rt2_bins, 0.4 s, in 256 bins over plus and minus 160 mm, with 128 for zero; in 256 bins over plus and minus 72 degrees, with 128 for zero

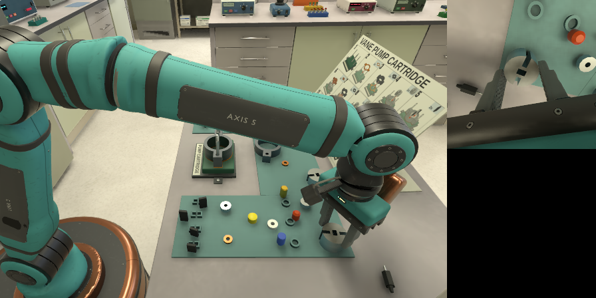R 823 -99 41, 0 0 -100, -50 87 0, 47. Camera 609 -406 496, -1 78 -63, 100 0 -1

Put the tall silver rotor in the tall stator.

0 125 132 149 128 128 128 164
